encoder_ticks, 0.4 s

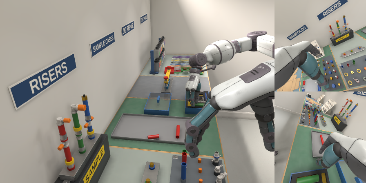R joints 131 94 -115 122 110 -54 -34, 501 -394 107, -10 6 -99, 58 81 -1, 12, tips 22 36 154, 23 81 155, 9 54 93. L joints 89 70 -20 119 78 -106 35, 584 418 445, 0 0 -100, -100 0 0, 119, tips 22 14 152, 30 -130 154, 6 -130 154. Torso joints 459. Base. Camera 723 760 714, 9 -91 -41, -100 -7 -6
3534,3115,742,3431,3297,1439,1664,12,22,36,154,23,81,155,9,54,93,3061,2841,1825,3398,2933,845,2448,119,22,14,152,30,-130,154,6,-130,154,459,0,0,2048

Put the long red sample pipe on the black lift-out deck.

3496,3042,754,3510,2929,1565,2207,11,22,36,154,23,81,155,9,54,93,3061,2841,1825,3397,2933,845,2447,119,22,14,152,30,-130,154,6,-130,154,459,0,0,2048
